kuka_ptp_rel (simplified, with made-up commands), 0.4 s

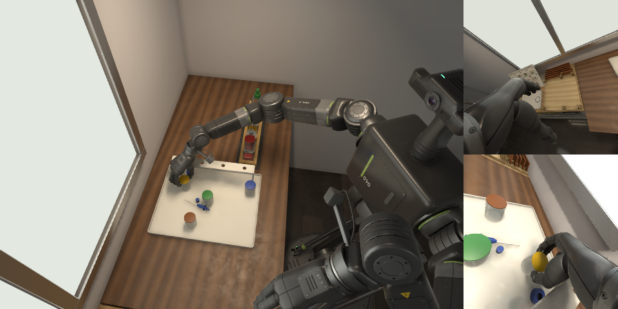R joints 60 48 -67 55 87 -43 -21, 608 -402 62, 0 0 -100, 94 33 0, 38, tips 15 20 124, 24 73 125, 6 73 125, -10 40 64, -21 39 57. L joints 109 39 -54 87 73 -113 40, 480 235 560, 0 0 -100, -100 0 0, 96, tips 15 12 123, 21 -106 124, 4 -106 125, -13 -107 122, -28 -104 102. Torso joints 351. Base. Camera 618 339 1154, -17 -59 -79, -96 28 0

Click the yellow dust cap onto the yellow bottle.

R: PTP_REL {A1 4.81, A2 3.74, A3 -2.13, A4 5.87, A5 -0.50, A6 -3.77, A7 4.67}
R: GRIP(22.9)
R: SET_thumb({thumb_x 0.0, thumb_y 1.6, thumb_z -0.4})
R: SET_index({index_x 0.6, index_y -1.5, index_z 0.1})
R: SET_middle({middle_x 0.0, middle_y -1.4, middle_z -0.3})
R: SET_ring({ring_x 0.1, ring_y 0.0, ring_z -4.7})
R: SET_little({little_x -0.4, little_y 0.9, little_z -3.4})
L: PTP_REL {A1 -0.12, A2 0.09, A3 0.01, A4 0.20, A5 0.02, A6 0.04, A7 0.09}
SET_torso({t1 0.9})
